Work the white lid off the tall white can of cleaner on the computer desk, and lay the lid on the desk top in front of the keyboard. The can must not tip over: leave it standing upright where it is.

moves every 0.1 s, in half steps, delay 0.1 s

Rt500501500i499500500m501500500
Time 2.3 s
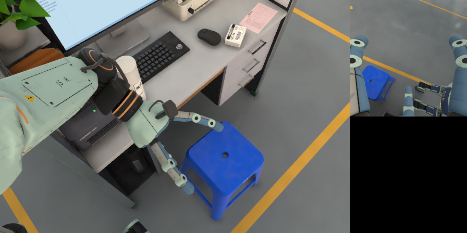C563 R501630290571555455434529431142t500418647i571541647m429541647e449545248

R493504515509504498500t500512500i490494500m510494500
R482510537522512494500
R471514557534520493500t500510499i491495499m509495499
R469514569544526493500t500500501i497499501m503499501
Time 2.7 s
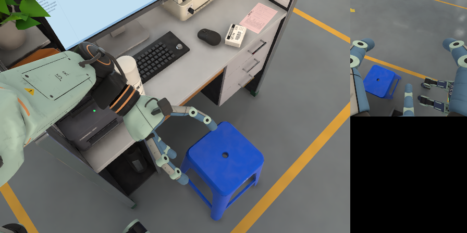C563 R498632298569559458430541442123t500430647i560535647m440535647e449546252

R466514571551532493500t500510502i485491502m515491502
R466516571555536491500t500499500i499499500m501499500
R467516569555540493500t500500499
R470512565554540495500t500501499i498499499m502499499
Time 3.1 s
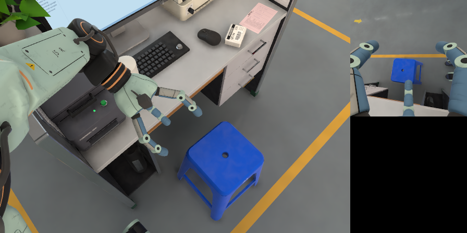C563 R490636313562570465422561483114t500432647i555532648m445532648e448549259

R470510561552542495500t500513501i483491500m517491500
R471510559552544497500t500500499i503502499m497502499
R473512560549546498500
R473510558549546500500
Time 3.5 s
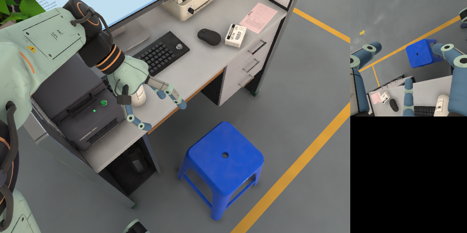C563 R483639327554580475427560533110t500435647i554531647m446531647e448551264

R474510556547548502500
R474510556546550504500t500499500
R473510558544550505500
R474510556541550507500
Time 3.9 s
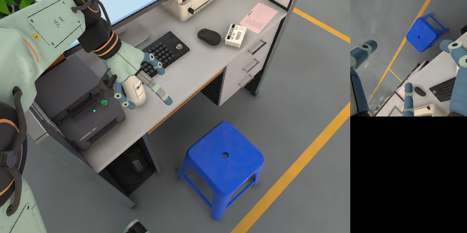C563 R477641340545588485448540575118t500433646i558534646m442534646e448553269

R474510556541552509500
R473510558541554511500
R473510558538556512500
R473512560534556513500
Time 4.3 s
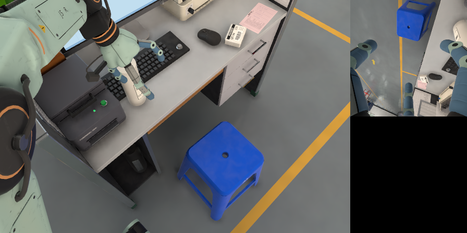C563 R471644353534594495483511598119t500433646i558534646m442534646e448555274

R470512561534556515500
R470514563531556517500
R467516569531556519500
R466518572528556520500
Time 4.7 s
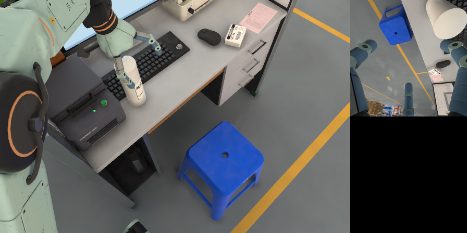C563 R464647368522597505527489596119t500433646i558534646m442534646e447560281

R466522574524554520500
R466526572522548519500
R469532561515534516500
R478536544509516508500
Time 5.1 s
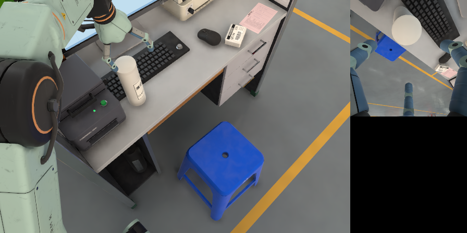C563 R456652383513598513560482578119t500433646i558534646m442534646e447567290

R488528526
hold
hold
R500500498
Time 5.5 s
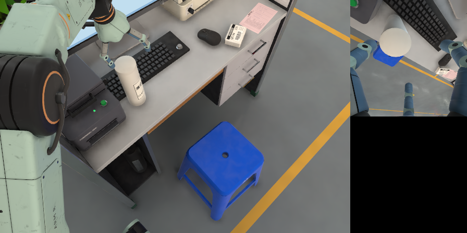C563 R454656386512598515562481576119t500433646i558534646m442534646e446570293

hold
R498504500
R495516497
R493530494
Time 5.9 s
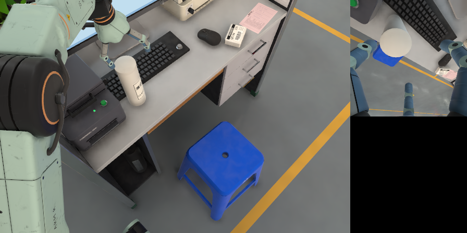C563 R454657386512598515562481576119t500433646i558534646m442534646e446570293

R495540495
R498544500
R500542500
R500536500
